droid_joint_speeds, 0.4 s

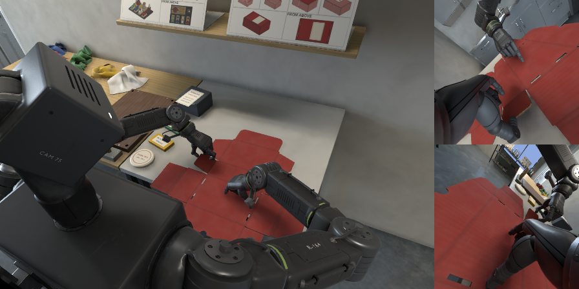R joints 55 38 -82 96 80 -45 -30, 461 -48 10, 1 1 -100, 18 98 1, 64, tips 12 -13 102, 12 89 104, 5 37 62, -8 34 56, -18 33 50. L joints 58 32 -69 63 107 -64 -75, 562 129 33, 1 -10 -100, 0 100 -10, 31, tips 13 -9 91, 13 -68 91, 5 -36 62, -8 -34 56, -18 -33 50. Torso joints 716. Base. Camera -62 -314 817, 62 38 -69, 46 -89 -8

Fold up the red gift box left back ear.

[0.00, -0.01, 0.00, -0.01, 0.01, 0.00, -0.01, 0.40, 0.003, 0.006, 0.000, 0.000, 0.000, 0.000, 0.000, 0.000, 0.000, 0.000, 0.000, 0.000, 0.000, 0.000, 0.000, 0.08, -0.12, -0.04, 0.11, -0.10, 0.05, 0.27, 0.68, 0.002, -0.004, -0.002, 0.000, 0.000, 0.000, 0.000, 0.000, 0.000, 0.000, 0.000, 0.000, 0.000, 0.000, 0.000, 0.000, 0.000, 0.000, 0.000]
